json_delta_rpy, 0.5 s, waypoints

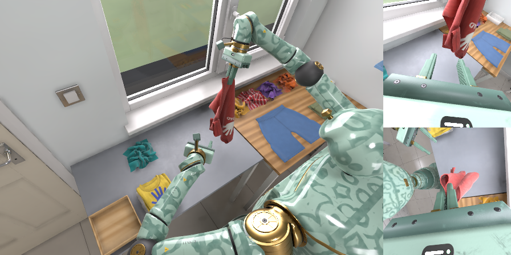R 543 -49 506, -19 32 -93, 98 -2 -21, 3. L 450 121 311, 54 -70 -47, -79 -61 -1, 46. Base. Camera 89 470 1049, 49 -37 -79, -55 -83 5

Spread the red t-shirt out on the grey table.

{"right": {"position": {"x": 5.9, "y": 5.1, "z": 2.9}, "rotation": {"roll": 13.1, "pitch": 7.8, "yaw": -8.9}, "grip": 0.00}, "left": {"position": {"x": -0.1, "y": -0.2, "z": 0.0}}, "base": {"forward": 0.0, "left": -0.4, "turn_left": 0.0}}
